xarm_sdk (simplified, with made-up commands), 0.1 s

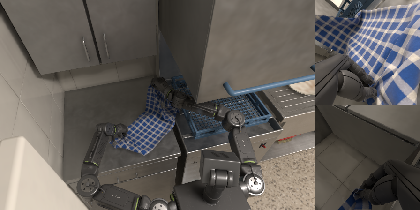R 706 82 308, 73 38 -57, 50 28 82, 0, tips 12 34 104, 18 43 106, 4 42 105, -11 38 102, -23 39 92. L 556 301 83, 12 6 -99, -42 91 0, 0, tips 13 -30 105, 18 -43 106, 4 -42 106, -11 -39 103, -23 -40 92. Camera -178 266 1188, 63 -15 -76, -25 -97 -1
right.set_servo_cartesian([706.4, 81.9, 308.2, 125.1, 0.6, 118.1])
right.set_gripper_position(0)
right.move_thumb(12.2, 34.5, 104.3)
right.move_index(18.2, 42.6, 105.6)
right.move_middle(4.0, 42.4, 105.5)
right.move_ring(-10.6, 38.5, 102.3)
right.move_little(-22.7, 39.4, 91.9)
left.set_servo_cartesian([555.6, 300.6, 83.0, -179.9, 7.8, -155.0])
left.set_gripper_position(0)
left.move_thumb(12.7, -30.3, 105.3)
left.move_index(17.8, -42.7, 105.7)
left.move_middle(3.6, -42.5, 106.2)
left.move_ring(-11.1, -39.2, 102.8)
left.move_little(-23.3, -39.7, 91.9)

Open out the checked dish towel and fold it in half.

right.set_servo_cartesian([706.7, 81.8, 308.1, 125.1, 0.6, 118.1])
right.move_thumb(19.1, 74.5, 76.5)
right.move_index(14.9, 19.3, 92.3)
right.move_middle(4.1, 30.2, 98.0)
right.move_ring(-10.6, 38.6, 102.3)
right.move_little(-23.1, 40.1, 91.9)
left.set_servo_cartesian([556.5, 300.5, 84.5, -179.9, 7.7, -155.0])
left.move_thumb(19.6, -74.8, 75.8)
left.move_index(14.8, -17.1, 90.8)
left.move_middle(4.2, -28.8, 97.5)
left.move_ring(-10.9, -38.8, 102.4)
left.move_little(-23.4, -40.3, 91.8)
